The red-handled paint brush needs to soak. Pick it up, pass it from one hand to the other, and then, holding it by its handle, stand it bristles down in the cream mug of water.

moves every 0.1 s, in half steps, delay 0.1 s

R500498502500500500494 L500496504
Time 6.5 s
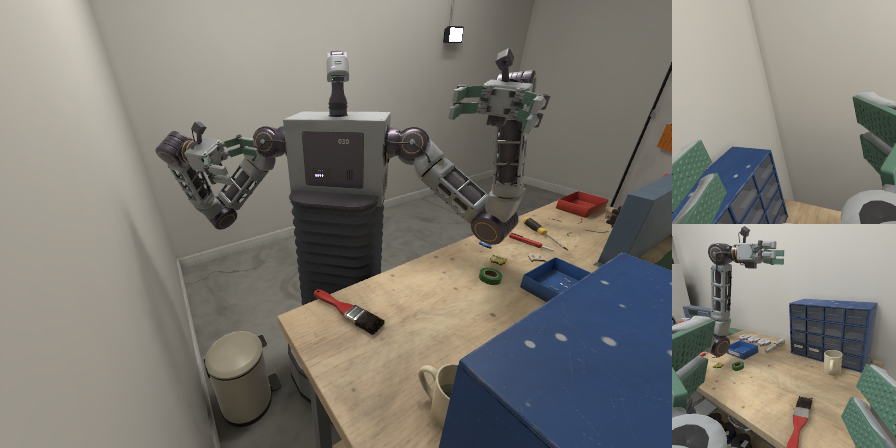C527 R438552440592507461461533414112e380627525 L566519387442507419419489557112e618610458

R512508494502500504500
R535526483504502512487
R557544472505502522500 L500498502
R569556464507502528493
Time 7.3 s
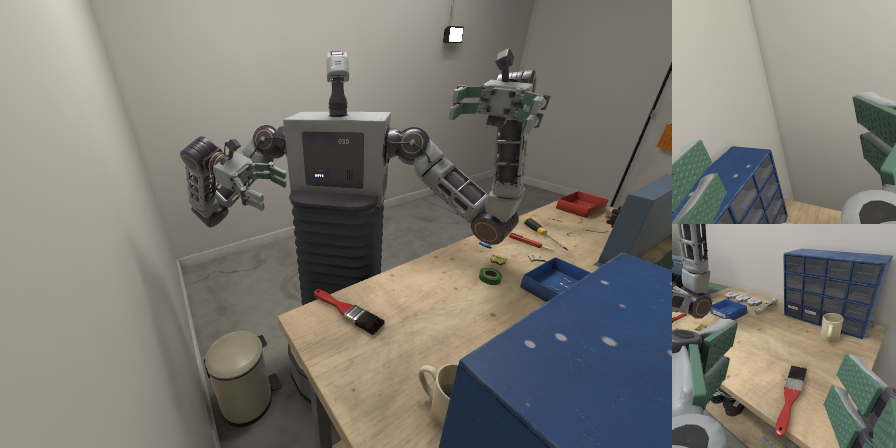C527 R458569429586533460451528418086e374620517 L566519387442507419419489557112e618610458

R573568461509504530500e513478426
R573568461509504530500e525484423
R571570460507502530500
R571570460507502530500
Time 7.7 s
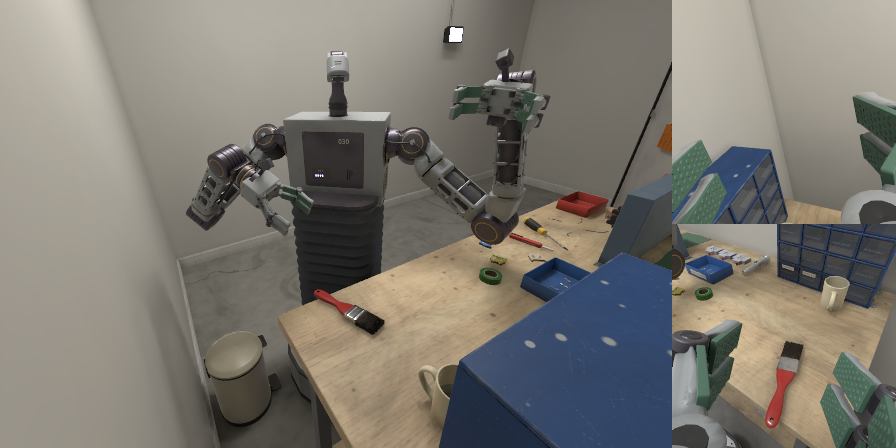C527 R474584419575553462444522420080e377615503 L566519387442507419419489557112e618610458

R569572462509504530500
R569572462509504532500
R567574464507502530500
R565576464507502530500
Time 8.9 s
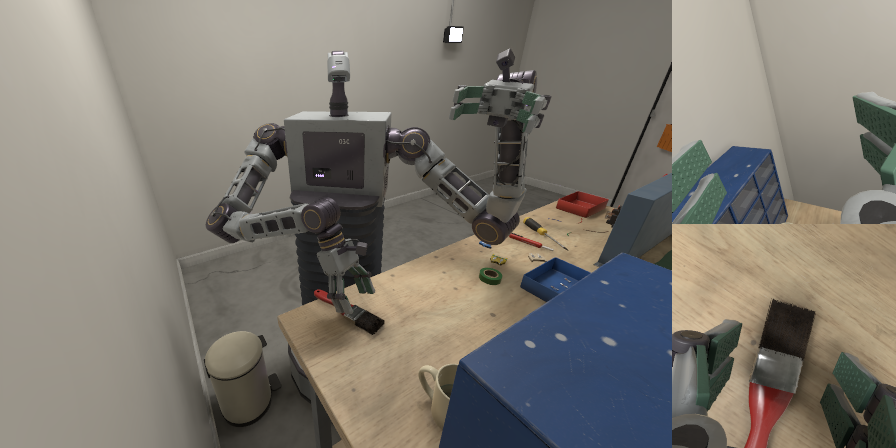C527 R508632399534589471434500425080e408610470 L566519387442507419419489557112e618610458

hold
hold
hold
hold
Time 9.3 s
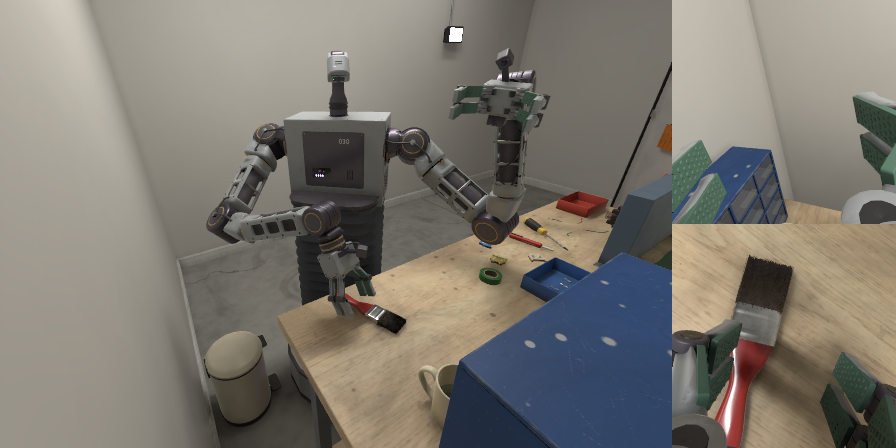C527 R508633399534589470434500425080e409611470 L566519387442507419419489557112e618610458

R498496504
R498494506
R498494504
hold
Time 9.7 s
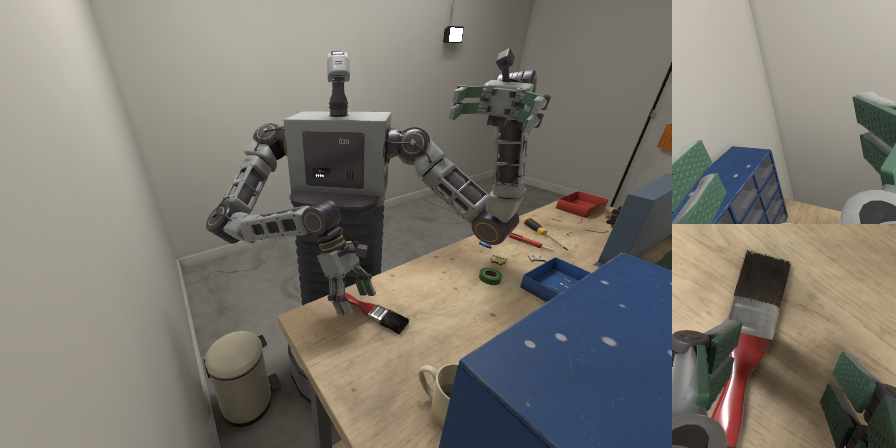C527 R508633399534589470434500425080e408611470 L566519387442507419419489557112e618610458

R498496502
hold
R502496502
R514492502498498500500
R530488503
R544488504500496500500
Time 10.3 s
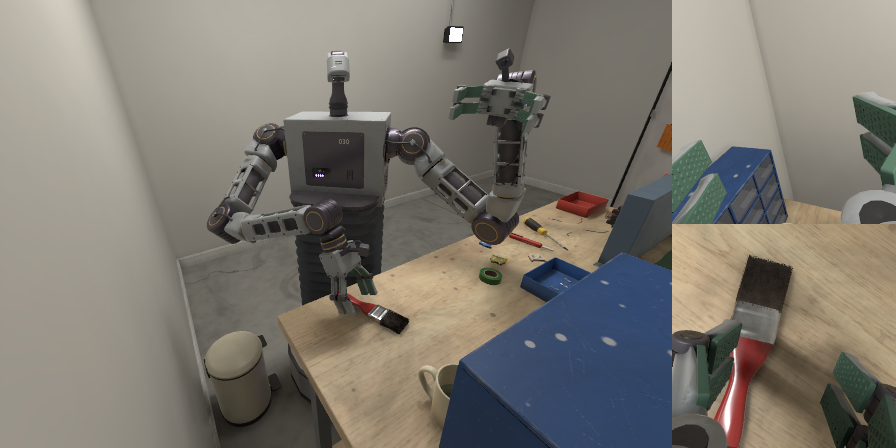C527 R509632399534589470435500424080e409610469 L566519387442507419419489557112e618610458

R552490504500496500500
R552502502500496500500
R546514500498496498500
R532530497e530512501
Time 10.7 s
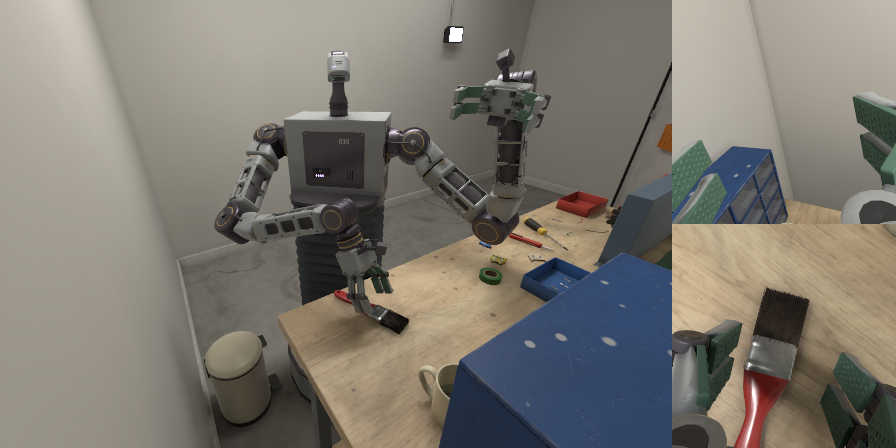C527 R520631399535589471437500423080e417609466 L566519387442507419419489557112e618610458

R520536497498498500495e524516505
R510532496500500500500
R504520498
R500508500
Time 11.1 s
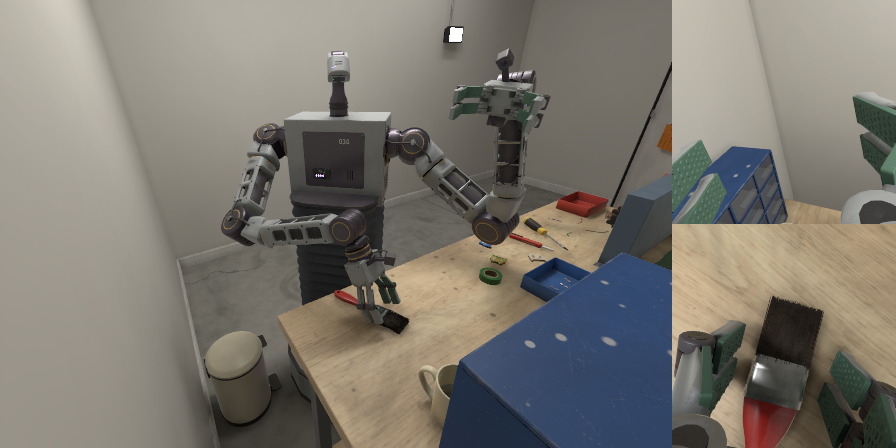C527 R525639398536589471438500422075e421611466 L566519387442507419419489557112e618610458

hold
hold
R500498504500500500462
hold
hold
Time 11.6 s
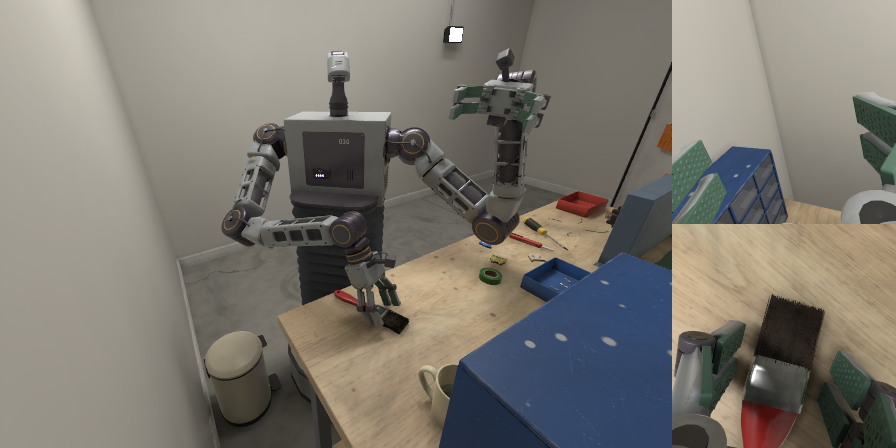C527 R525640398536589471438500422073e422612467 L566519387442507419419489557112e618610458

R498496502
hold
hold
hold
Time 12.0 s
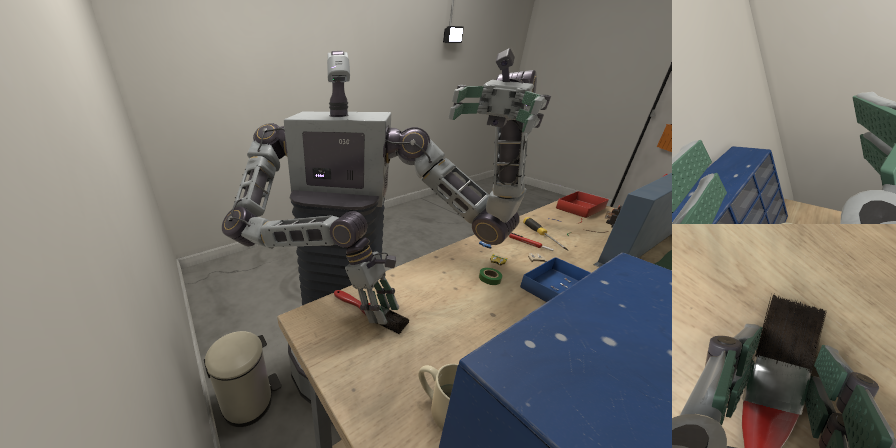C527 R525640398536589471438500422049e422612466 L566519387442507419419489557112e618610458

hold
R496480502 L498496504500500500494
R496466502500502498500 L498496504500500500487
R492458500508514492500
R490462500516524489500 L498496504500500500495
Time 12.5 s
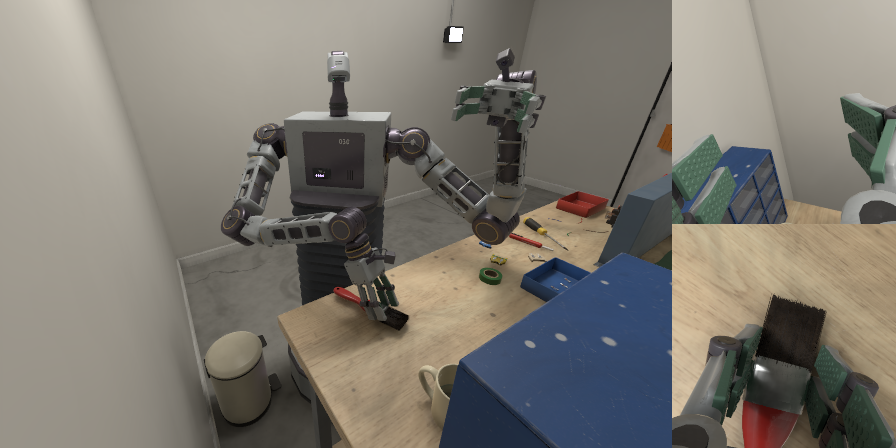C527 R525637397536589471437500422049e421611466 L566519387442507419419489557099e618609458

R488464498521530485500
R488468498521532485500 L498496504500500500494
R484468495521532485500
R482470495520532487500 L498496504498500500494
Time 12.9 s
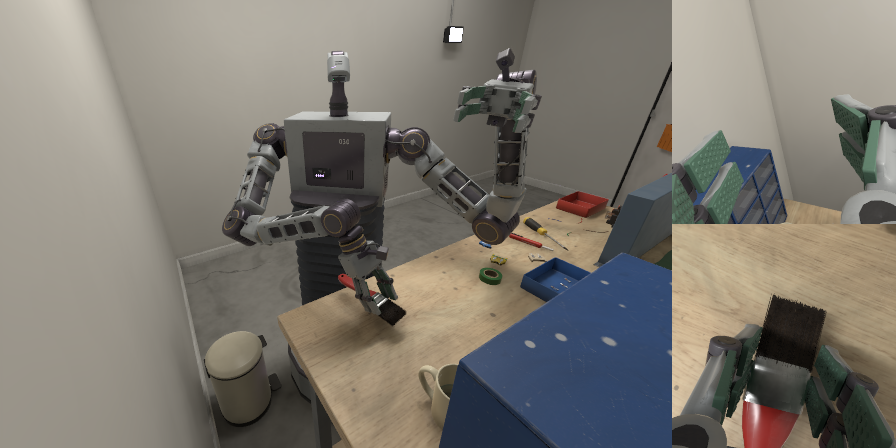C527 R523630396540588476422519440049e422611466 L566519387442507419419489557087e618609458

R480472495520532487500
R482472495521530485500 L498498504500500500493
R480472493521530485500
R478474491521532485500e508510506 L498496504500500500494
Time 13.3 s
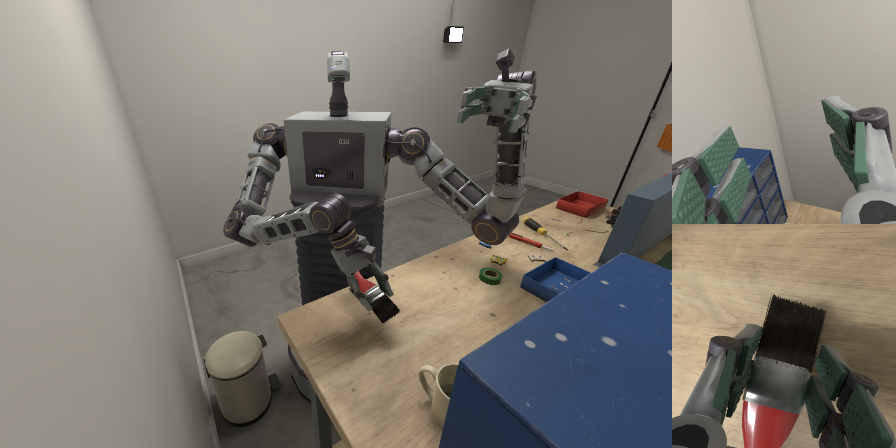C527 R519624395544587480414535463049e422612467 L566519387442506419419489557074e618610458

R476476493521532485500e508512506
R476476493521532485500e506510506 L498496502500500500494
R476476491518530487500
R476476491520530487500 L498496504500500500494
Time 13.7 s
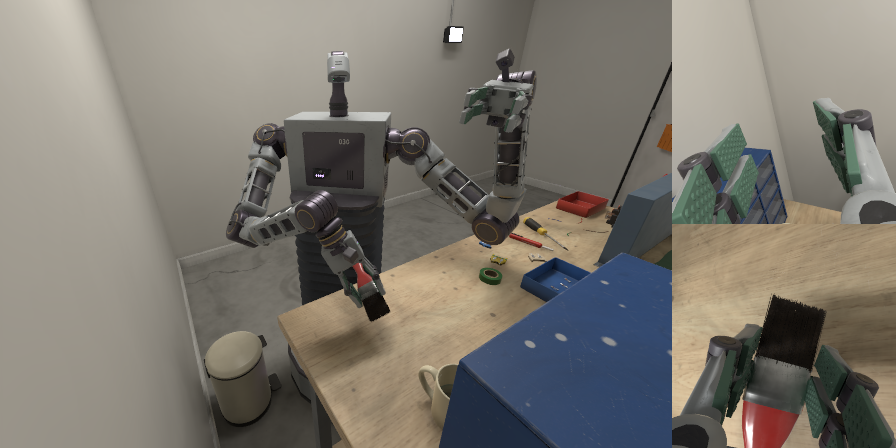C527 R514620393550585482413548489049e423615468 L566519387442507419419489557062e618610458

R476478491521532485500
R476478491521532485500
R474480491521532485500
R472480491521530485500
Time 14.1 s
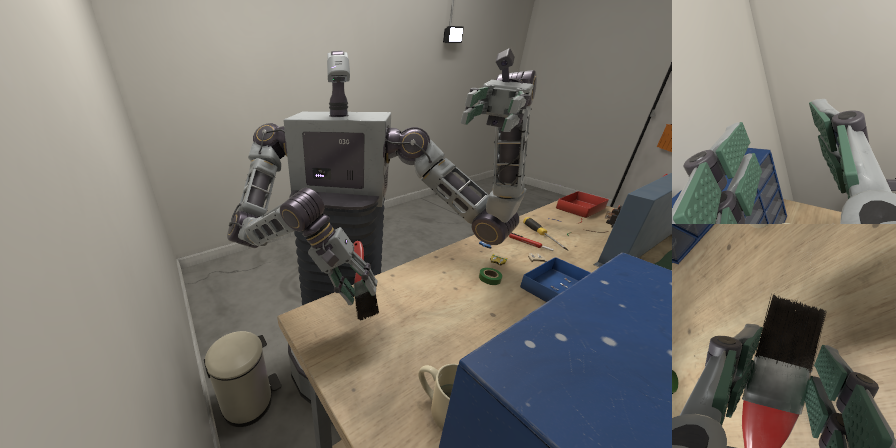C527 R510616390554582483419557517049e423616470 L566519387442507419419489557056e618610458

R472482491520532487500
R472482491520532487500 L496498504500500498500
R474482491519530485500e508510506 L480508505506500496500
R472480491519530485500e510510508 L460518507512498494500
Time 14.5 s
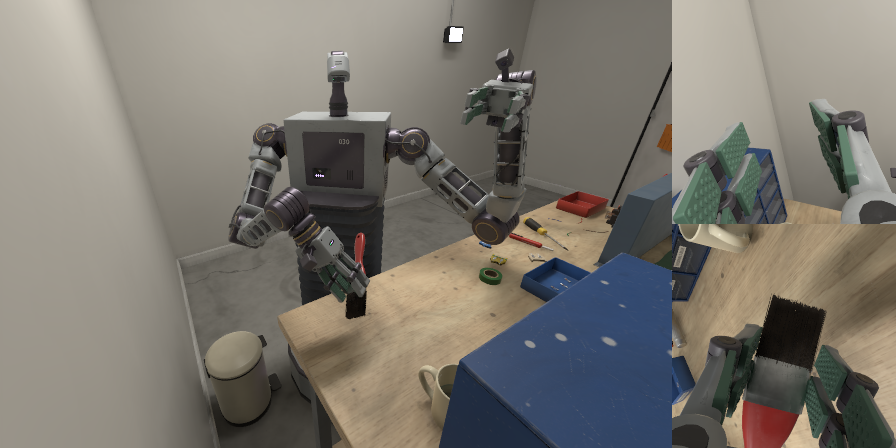C527 R504613388559579482433560543049e423618471 L565519387442507419419489557056e618610458

R472482491521532485500 L438528508518498493500
R472482489521532485500 L424536509524498491500
R472484489521532485500 L418542509526498491500
R472484489520530487500 L420542509526498491500e521446481
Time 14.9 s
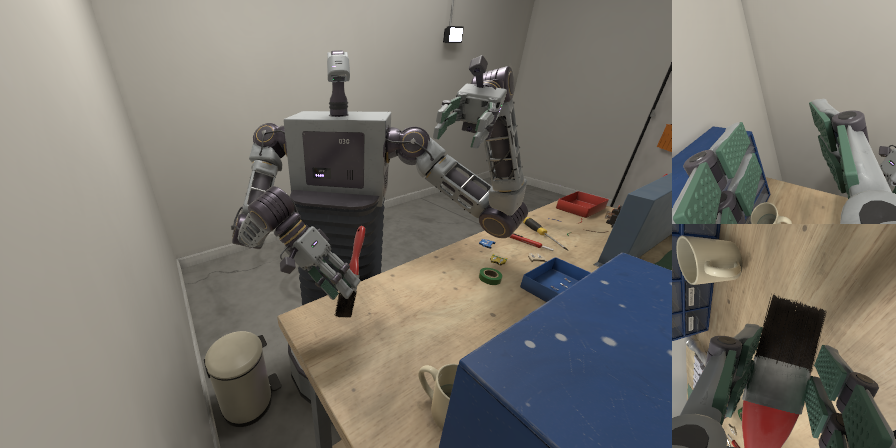C527 R499610385563575479452559565049e424620473 L552526388444522420417485554056e622603457

R472484491518530487500 L422540509526498491500e513442472
R472486491519530485500 L424540507526498491500e507442468
R472484491519530485500 L426540505524498491500e480458453
R472486491520530487500 L426540507524500491500e458476442
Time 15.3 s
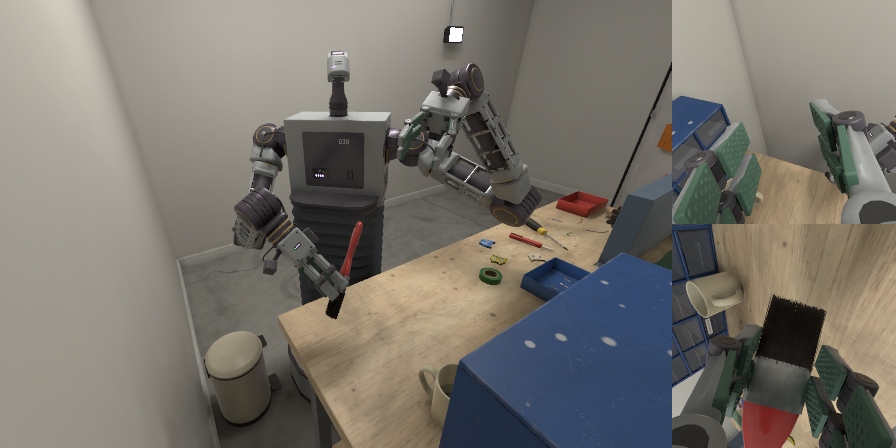C527 R493607382566571475474552581049e424622474 L536535389448541425415481549056e626591452

R472486489520530487500 L422540505526500491500e446482436
R472486489521530485500 L422542503526498491500e440482438
R472486489521532485500 L420544503526498491500
R472486489519532485500 L422546503526498491500
